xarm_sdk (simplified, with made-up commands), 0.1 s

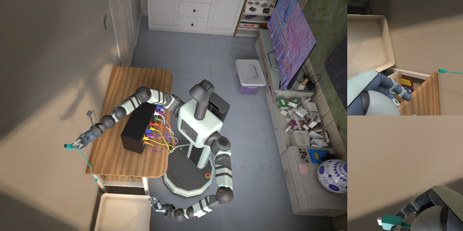R 748 -176 689, 79 32 52, 60 -28 -75, 2, tips 11 29 104, 15 48 106, 5 37 53, -9 36 47. L 557 136 187, -1 -98 18, -50 16 85, 15, tips 12 -20 105, 13 -59 106, 6 -37 62, -8 -34 55. Base. Camera 758 433 1658, -40 -37 -83, -74 67 5
right.set_servo_cartesian([748.4, -176.0, 689.2, -55.5, -24.5, -83.8])
right.set_gripper_position(18)
right.move_thumb(11.1, 28.6, 103.9)
right.move_index(14.8, 48.4, 105.7)
right.move_middle(5.3, 37.5, 52.6)
right.move_ring(-9.0, 35.9, 47.0)
left.set_servo_cartesian([556.9, 136.5, 186.5, 78.3, -29.2, 5.3])
left.set_gripper_position(161)
left.move_thumb(12.1, -19.9, 104.8)
left.move_index(13.1, -58.9, 105.8)
left.move_middle(5.7, -36.7, 62.1)
left.move_ring(-8.5, -33.7, 55.4)
base.move(0.0, 0.0, 0.0)

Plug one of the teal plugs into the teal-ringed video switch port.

right.set_servo_cartesian([747.4, -177.0, 687.8, -55.5, -24.5, -83.8])
right.set_gripper_position(6)
right.move_thumb(13.7, 42.4, 99.1)
right.move_index(15.4, 34.0, 99.7)
right.move_ring(-9.1, 35.9, 46.9)
left.set_servo_cartesian([556.8, 136.2, 186.5, 78.3, -29.2, 5.3])
left.set_gripper_position(163)
left.move_thumb(12.0, -20.0, 104.8)
left.move_middle(5.7, -36.8, 62.7)
left.move_ring(-8.5, -33.7, 55.5)
